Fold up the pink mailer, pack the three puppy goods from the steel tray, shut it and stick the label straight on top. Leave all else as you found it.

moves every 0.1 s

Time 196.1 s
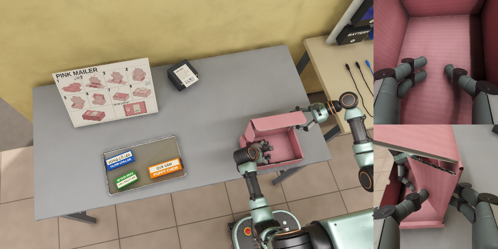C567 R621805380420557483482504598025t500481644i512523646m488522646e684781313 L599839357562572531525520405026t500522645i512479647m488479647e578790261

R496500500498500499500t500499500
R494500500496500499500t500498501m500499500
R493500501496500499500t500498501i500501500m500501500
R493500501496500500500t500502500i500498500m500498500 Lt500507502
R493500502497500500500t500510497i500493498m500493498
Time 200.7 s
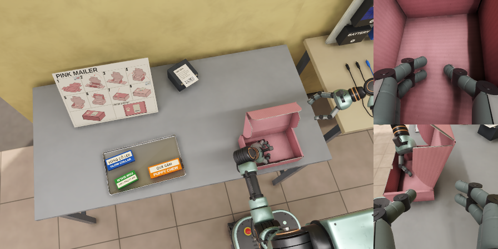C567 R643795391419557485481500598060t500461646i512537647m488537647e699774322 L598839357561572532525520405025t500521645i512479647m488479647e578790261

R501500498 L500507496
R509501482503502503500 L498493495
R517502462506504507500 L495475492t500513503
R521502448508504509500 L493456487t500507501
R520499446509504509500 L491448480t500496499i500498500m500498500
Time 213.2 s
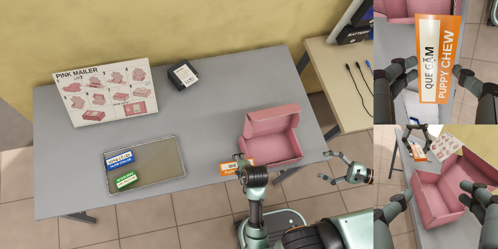C567 R646794329408521532518449584072t500455646i512544647m488544647e725775235 L561808330492593536516537408050t500533645i512466646m488466647e570789238

B500441499
B500438499
B500439499
B500445499
B500453499
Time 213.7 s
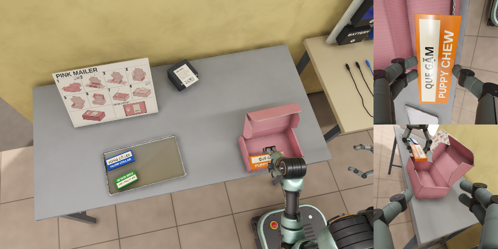C567 R678794336408521533518449584072t500455646i512544647m488544647e755775241 L593808337492593536515537408050t500533645i512466646m488466647e600789245

B500466500
B500479500
hold
hold
hold
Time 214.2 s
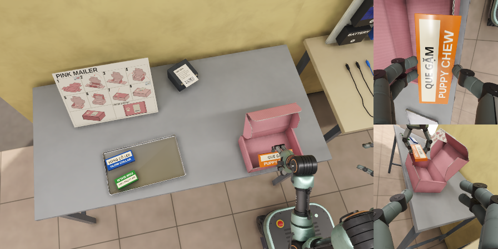C567 R684794337408521533518449584072t500455646i512544647m488544647e764775243 L599808339492593536515537408050t500533645i512466646m488466647e609789247

hold
hold
hold
hold
hold
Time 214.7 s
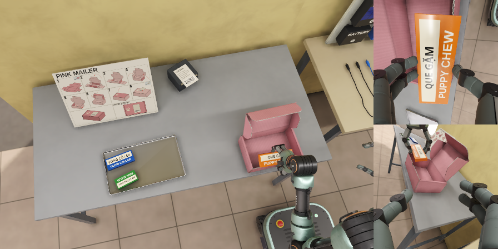C567 R685794337408521533518449584072t500455646i512544647m488544647e764775243 L600808339492593536515537408050t500533645i512466646m488466647e610789247

hold
L500510518495498498500
L501521537490496497500
L502527544487496496500
L501529537487496496500
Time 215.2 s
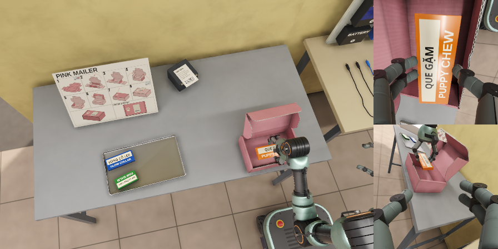C567 R685794337408521533518449584072t500455646i512544647m488544647e764775243 L600817352495597522521523405050t500533645i512466646m488466647e616790264

L500533524488497496500
L498538513488499497500
L499537505490500498500
L499531502492500499500
L500526500495500499500
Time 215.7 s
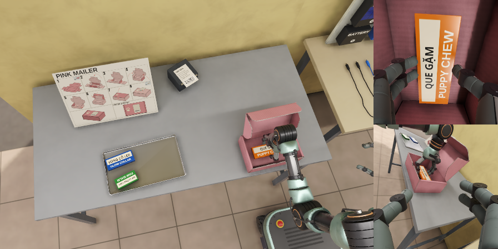C567 R684794337408521533518449584072t500455646i512544647m488544647e764775243 L600836358499600503524503403050t500533645i512466646m488466647e617788279

L500519500498500499500t500489498i500508499m500508499
L500510499t500496500i500503500m500503500
Lt500501500i500499500m500499500
Lt500502500i500498500m500498500
Lt500503500i500497500m500497500
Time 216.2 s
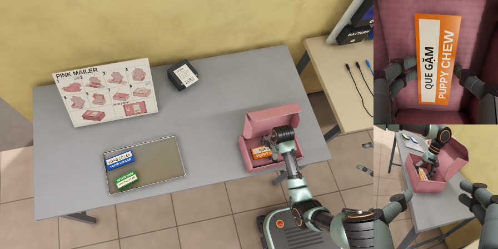C567 R685794337408521533518449584072t500455646i512544647m488544647e764775243 L600839358500600502524502403055t500536646i512464646m488464647e616788280

Lt500504500i500496500m500496500
Lt500507500i500495500m500495500
Lt500505500i500497500
Lm500498500
hold
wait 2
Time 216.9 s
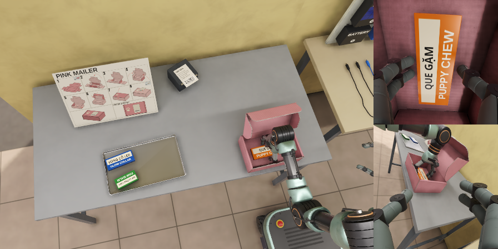C567 R685794337408521533518449584072t500455646i512544647m488544647e764775243 L600840358500600502524502403065t500542646i512460646m488459647e616788279

L500497499
L500483498502500501500
L500467497505500502500
L502456494510500502500
L503451489514500503500
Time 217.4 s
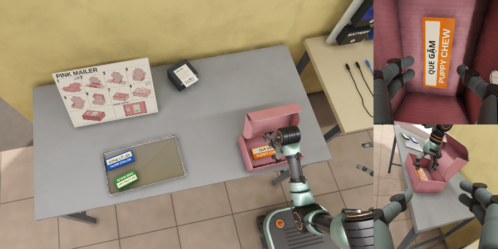C567 R684794337408521533518449584072t500455646i512544647m488544647e764775243 L600826357497599512523513404065t500542646i512460646m488459647e617789276

L506457474515500503500
L510465461514500503500
L511473453513500503500
L509479453512501502500t500503500i500497500m500497500
L499489461506504501500
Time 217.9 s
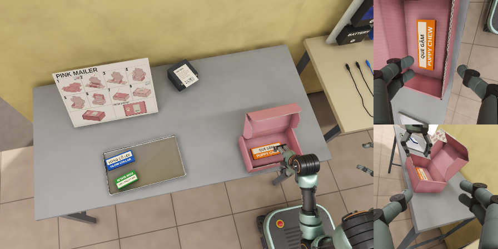C567 R685794337408521533518449584072t500455646i512544647m488544647e764775243 L604810337493593536521536409067t500543646i512459647m488458647e620790248

L486499471499506501500t500503500i500496500m500497500
L475506479493507501500t500502500
L469509482490506500500
L463511488489504500500
L456511494490502501500
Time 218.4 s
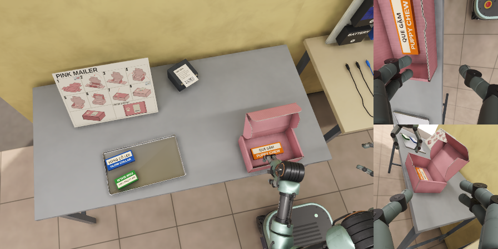C567 R684794337408521533518449584072t500455646i512544647m488544647e764775243 L589814327494597523512524404072t500545646i512456646m488456647e585778237

L451510502492499502500
L450508507493497502500
L450506511495496502500
L450505513496495503500
L450504514497494502500
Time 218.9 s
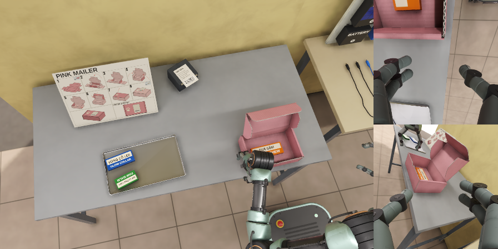C567 R684794337408521533518449584072t500455646i512544647m488544647e764775243 L562818332490599512517514402072t500545646i512456646m488456647e566766245

L450504514498494502500
L449503514499493501500
L450503514499493501500
L450504514499493500500
L451507514499493499500
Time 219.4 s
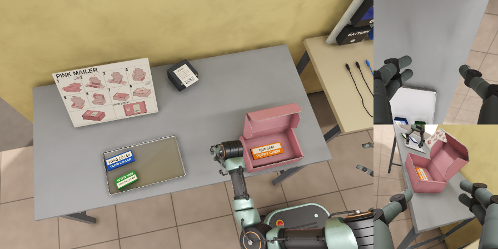C567 R684794337408521533518449584072t500455646i512544647m488544647e764775243 L535821340489599508530510405072t500545646i512456646m488456647e563764257

L454509514499493498500
L457512514500493497500
L463513512500494497500
L481508507
L496501502500500500500
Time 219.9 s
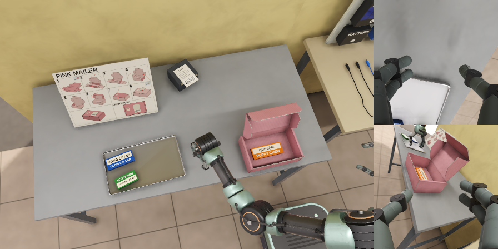C567 R684794337408521533518449584072t500455646i512544647m488544647e764775243 L518827346494600506539508408072t500545646i512456646m488456647e564763275

hold
hold
L501499499
hold
B501503500
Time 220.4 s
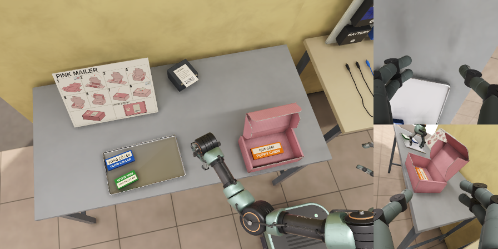C567 R684794337408521533518449584072t500455646i512544647m488544647e764775243 L518826345494600506538508408072t500545646i512456646m488456647e564763275

B502511500
B504522500
B506533500
B508542500
B510550500
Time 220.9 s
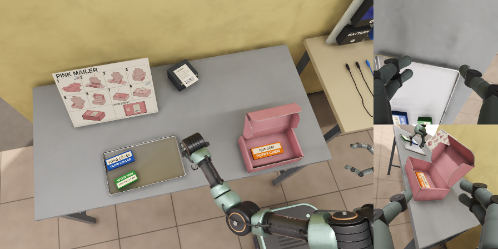C567 R669794337408521533518449584072t500455646i512544647m488544647e751775243 L503826345493600506538508408072t500545646i512456646m488456647e551763274

B512557499
B513563499
B513566500
B513569500
B513568499
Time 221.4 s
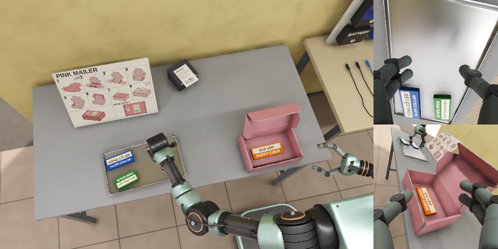C567 R634794337408521533518449584072t500455646i512544647m488544647e718775242 L468827345494600506538508408072t500545646i512456646m488456647e517763274

B513567499
B512566500
B511559500
B510554500
B509546500
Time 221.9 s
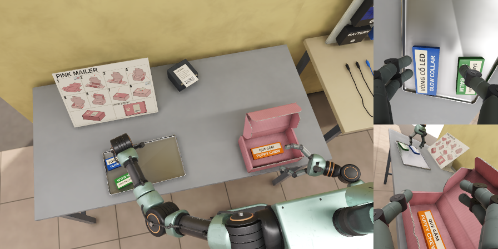C567 R602794336408521533518449584072t500455646i512544647m488544647e685775242 L435827344494600506538508408072t500545646i512456646m488456647e484763274

B508538500
B506528500
B503517500
B501507500
hold
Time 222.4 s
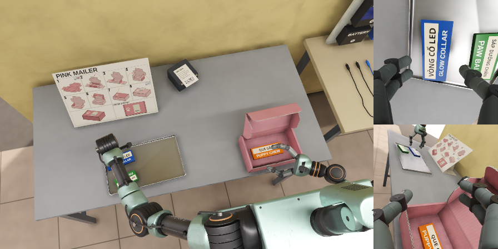C567 R591794336408521533518449584072t500455646i512544647m488544647e672774242 L425827344494600506538508408072t500545646i512456646m488456647e471763273

hold
hold
hold
hold
hold
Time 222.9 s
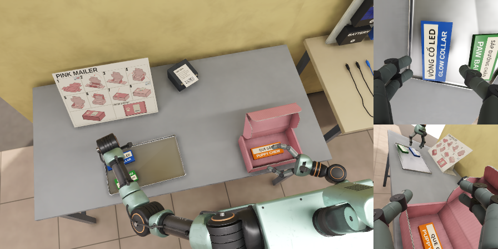C567 R591794336408521533518449584072t500455646i512544647m488544647e671775241 L425827344494600506538508408072t500545646i512456646m488456647e471763274

hold
hold
L500513502497500497500
L498527504494500494500
L500530504495500495500
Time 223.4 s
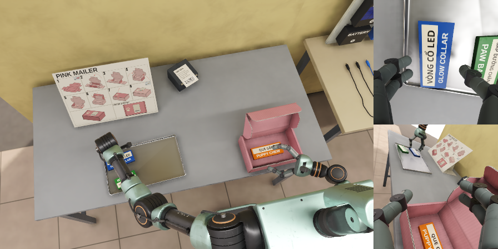C567 R592794336408521533518449584072t500455646i512544647m488544647e671775241 L425834345499600501538501408072t500545646i512456646m488456647e473763281

L501524502
L502513499
hold
hold
Lt500497500i500503500m500502500
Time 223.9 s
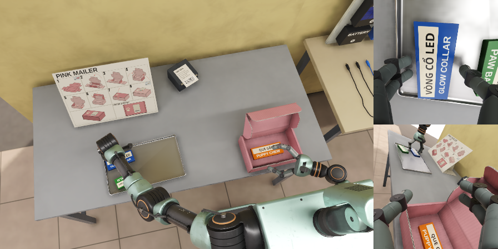C567 R592794335408521533518449584072t500455646i512544647m488544647e671775241 L425839345500600500538500408072t500545646i512456646m488456647e475763286

Lt500496500m500503500
Lt500498500m500502500
Lt500496500i500503500m500504500
Lt500497500i500503500
Lt500497500
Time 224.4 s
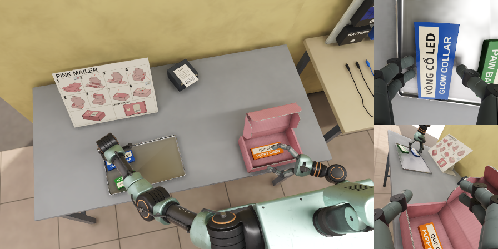C567 R592794336408521533518449584072t500455646i512544647m488544647e671775241 L425839346500600500538500408063t500540646i512460647m488460647e475763286

Lt500498500i500502500m500502500
Lt500498500i500502500m500502500
Lt500493499i500505499m500506499
Lt500498500i500501500m500501500
Lt500494499i500505499m500505499
Lt500500501i500505500m500505500
hold
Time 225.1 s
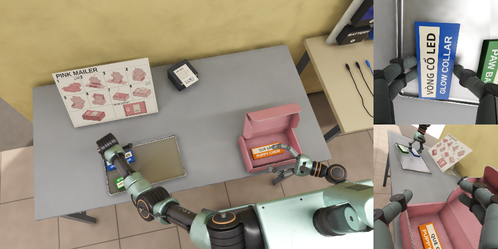C567 R592794336408521533518449584072t500455646i512544647m488544647e671775241 L425839345500600500538500408053t500535645i512465646m488465646e475763286

Lt500497500i500501501m500501500
Lt500490498i500503500m500503500
Lt500484496i500507499m500507499
Li500509499m500509499
Lt500486497i500511498m500512498
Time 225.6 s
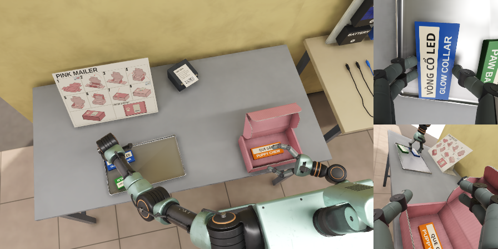C567 R592794336408521533518449584072t500455646i512544647m488544647e671775241 L425839345500600500538500408051t500533645i512465647m488465647e475763286

hold
L500493499
L501485499501500501500
L502472499503501503500
L506464500505502505500
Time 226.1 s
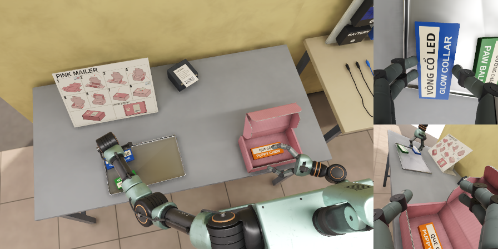C567 R592794336408521533518449584072t500455646i512544647m488544647e671775241 L425831346496600503537504407050t500533645i512465646m488466647e473763281

L524469502505506506500
L544482504504511506500
L556492504504513505500
L557497503503512503500
L555500500503510502500
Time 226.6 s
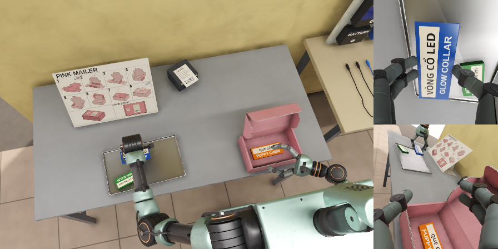C567 R592794336408521533518449584072t500455646i512544647m488544647e671775242 L448824347489599511519513403050t500533645i512465646m488466647e476770265

L556500498503509501500
L555499495504508500500
L554498494505507500500
L554497492505506500500
L553494492505505500500
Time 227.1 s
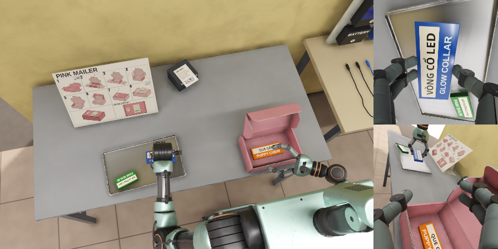C567 R592794336408521533518449584072t500455646i512544647m488544647e671775242 L477824345489597521506522403050t500533645i512465646m488466647e488779256

L553490490506502499500
L552487488507500499500
L551482485508497499500
L547478483509495499500
L541472480509492499500
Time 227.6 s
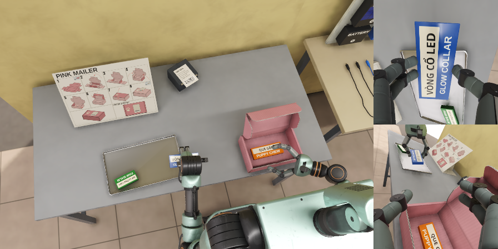C567 R592794336408521533518449584072t500455646i512544647m488544647e671775242 L502815338489593534510535407050t500533645i512465646m488466647e511787245

L535469478509489499500
L522477484506491499500
L508492493
hold
hold
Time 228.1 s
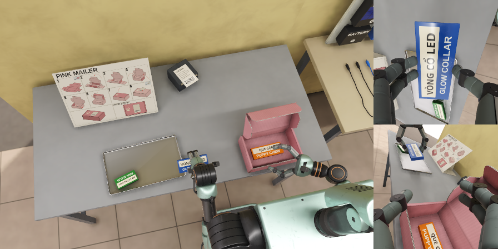C567 R592794336408521533518449584072t500455646i512544647m488544647e671775241 L510808333487591539519541411050t500533645i512465646m488466647e530788239

hold
hold
B500498500
B499491500
L500499500 B498481500
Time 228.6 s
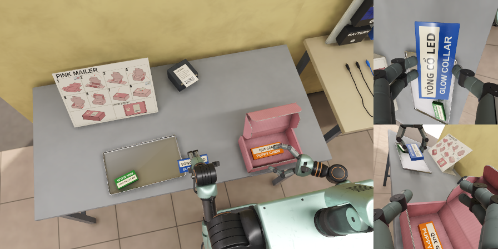C567 R593794336408521533518449584072t500455646i512544647m488544647e672775242 L511808333487591539519541411050t500533645i512465646m488466647e531789239

B496470500
B495459500
B494450500
B493443500
B492438500
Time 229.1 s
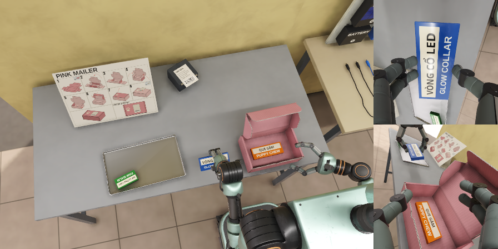C567 R618794338408521533518449584072t500455646i512544647m488544647e695775244 L536808335487591539519541411050t500533645i512465646m488466647e553789241

B492433501
B492431501
B492430500
B492431500
B492436500
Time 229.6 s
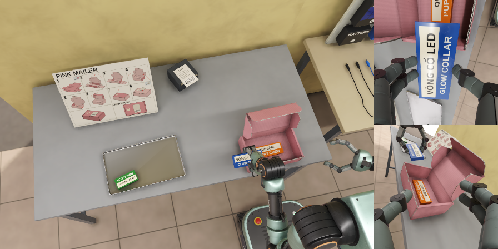C567 R655794341408521533518449584072t500455646i512544647m488544647e730775247 L573808338487591539519541411050t500533645i512465646m488466647e589789244

B493441500
B494448500
B495456501
B495464501
B497474500
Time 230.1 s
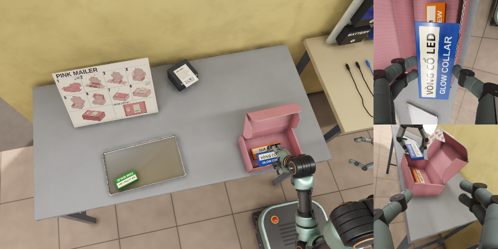C567 R679794343408521533518449584072t500455646i512544647m488544647e757775249 L597808340486591539519541411050t500533645i512465646m488466647e615789246

B498485500
hold
hold
hold
hold
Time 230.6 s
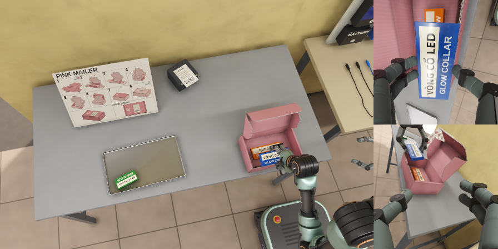C567 R680794343408521533518449584072t500455646i512544647m488544647e760775250 L598808340487591539519541411050t500533645i512465646m488466647e619789247

hold
hold
hold
hold
hold
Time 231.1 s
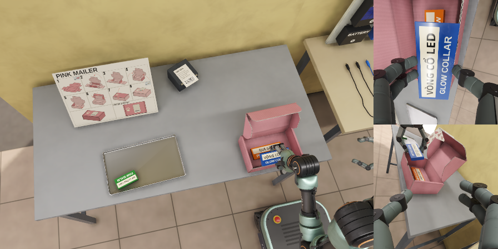C567 R681794343408521533518449584072t500455646i512544647m488544647e761775250 L599808340487591539519541411050t500533645i512465646m488466647e619789247

L501510516494500497500
L503520533488500495500
L503526540486499493500
L502528534486499494500
L500531524485500495500
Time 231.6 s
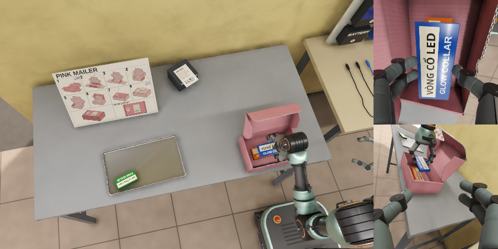C567 R681794344408521533518449584072t500455646i512544647m488544647e761775250 L600820355495598519523519405050t500533645i512466646m488466647e619791269

L499532514485500495500
L499530506488500496500
L499526502493500498500
L500521500496500499500
L500516499t500490499i500508499m500509499
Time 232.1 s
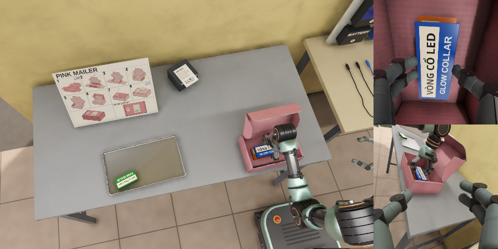C567 R681794344408521533518449584072t500455646i512544647m488544647e761775250 L600835358500600502523502403050t500533645i512466646m488466647e616789280

L500508499t500497500i500503500m500503500
Lt500501500i500499500m500499500
Lt500502500i500498500m500498500
L500501499t500503500i500497500m500497500
Lt500504500i500496500m500496500
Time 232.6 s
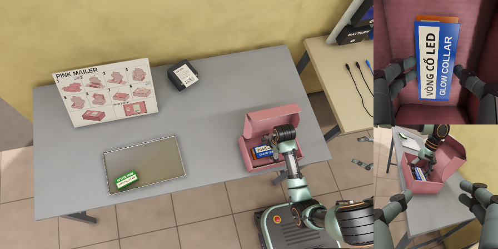C567 R681794344408521533518449584072t500455646i512544647m488544647e761775250 L600836358500600502523502403056t500536645i512463647m488463647e616790280

Lt500506500i500495500m500495500
Li500497500
Lm500498500
hold
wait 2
L500497499
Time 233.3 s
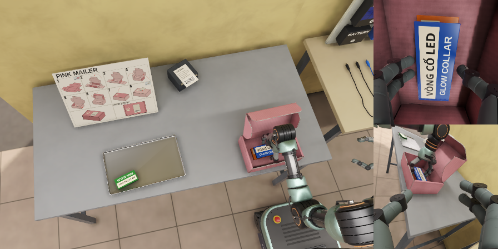C567 R681794344408521533518449584072t500455646i512544647m488544647e761775250 L600836358500600502523502403065t500542645i512459647m488459647e616790280

L500484499502500501500
L500470498505500501500
L501462493510500502500
L503461487514500503500
L507466473515500503500
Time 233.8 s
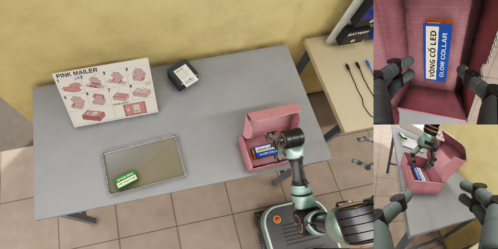C567 R681794344408521533518449584072t500455646i512544647m488544647e761775250 L601820355497598518523519405065t500542645i512459647m488459647e618790274

L510471459514500503500
L511475454513500503500
L508476458512501502500
L498481477507505500500t500496500i500503500m500503500
L487485496501510499500t500499500i500501500m500501500
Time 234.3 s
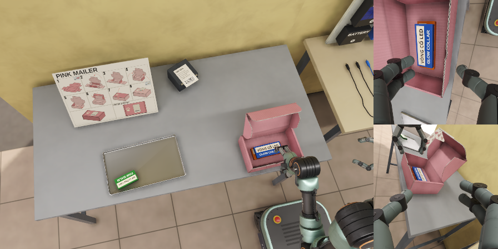C567 R681794343408521533518449584072t500455646i512544647m488544647e761775250 L603808337495593537518537409063t500540645i512460647m488460647e619788246

L478489505496512498500t500496500i500503500m500503500
L471492502492510499500t500501500i500501500m500501500
L467495498490507500500i500501500
L463495496489505500500t500501500i500499500
L456496496488502500500
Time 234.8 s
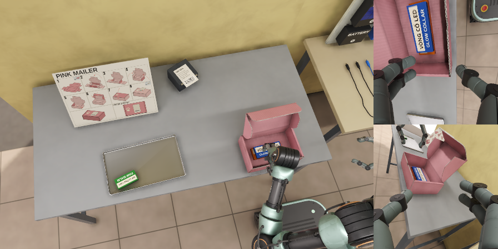C567 R681794343408521533518449584072t500455646i512544647m488544647e761775250 L587805337500597522505522403061t500540645i512461647m488461647e575776250

L450497497488499500500
L448498499489497500500
L449499500492495500500
L450500501495493500500
L450502501496491500500
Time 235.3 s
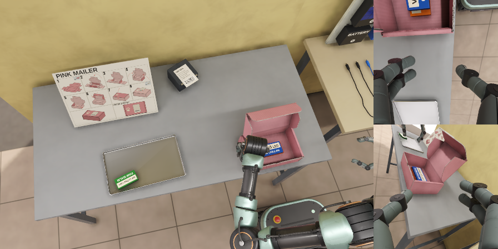C567 R681794344408521533518449584072t500455646i512544647m488544647e761775250 L559805337500600507513507401062t500540645i512461647m488461647e552754254

L450503501497491500500
L450505500499491500500
L451507499500491500500
L450510497500491501500
L451511495500491501500
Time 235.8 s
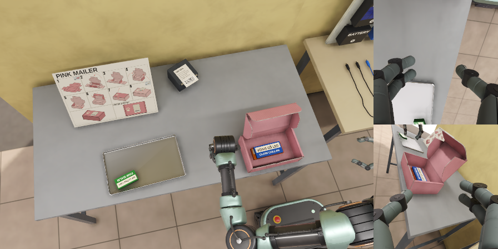C567 R681794343408521533518449584072t500455646i512544647m488544647e761775250 L532809337499600504530504405062t500540645i512461647m488461647e548747256

L453513491501492502500
L457516486501493503500
L458519481500493503500
L459520479500493503500
L459521478500493503500
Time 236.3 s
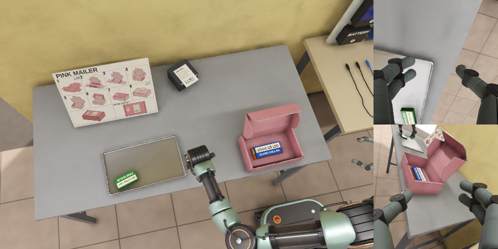C567 R681794343408521533518449584072t500455646i512544647m488544647e761775250 L509819329496600505542506409062t500540645i512461647m488461647e547746256

L461522478500493503500
L472517483500495503500
L488508491
L499499498
hold
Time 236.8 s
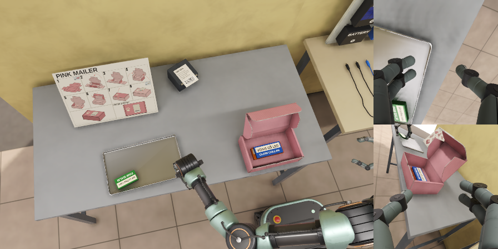C567 R681794343408521533518449584072t500455646i512544647m488544647e761775250 L499825323493600504547507412062t500540645i512461647m488461647e548748257

hold
L501499500
B500501500
B501508500
B503519500
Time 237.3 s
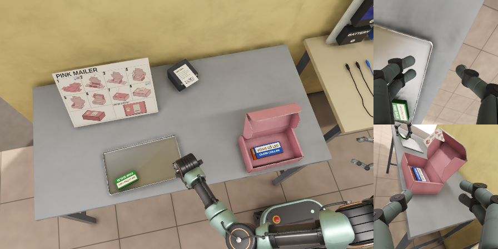C567 R679794343408521533518449584072t500455646i512544647m488544647e759775249 L498824323492600504547507412062t500540645i512461647m488461647e547748257

B506532500
B508544499
B510553499
B511561499
B512564500
